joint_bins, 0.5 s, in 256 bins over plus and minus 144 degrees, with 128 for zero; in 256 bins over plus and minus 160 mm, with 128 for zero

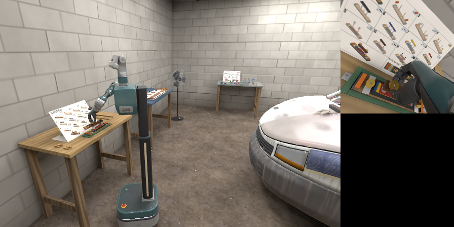R joints 81 69 -109 140 31 -87 112, 394 -231 110, 0 2 -100, 84 -54 -1, 17, tips 15 31 124, 23 65 125, 6 61 125, -10 43 56, -22 42 51. Torso joints 784. Base. Camera -141 1486 768, -12 -94 -33, -99 12 0

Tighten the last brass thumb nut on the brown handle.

125 116 136 117 151 109 164 4 128 128 128 128 128 128 128 129 129 128 128 128 128 128 128 128 128 128 128
